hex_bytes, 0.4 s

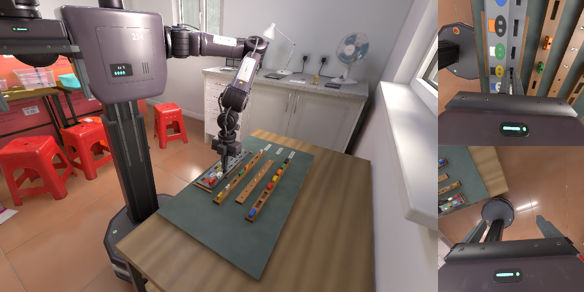R -306 114 353, 0 100 0, -75 0 -66, 110. L 42 481 660, 0 100 0, 83 0 -55, 4. Base. Camera 536, 2 50 86, 100 -3 0

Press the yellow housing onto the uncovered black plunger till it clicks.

8008008008008008000007FE8057A9800800800E1F800800800
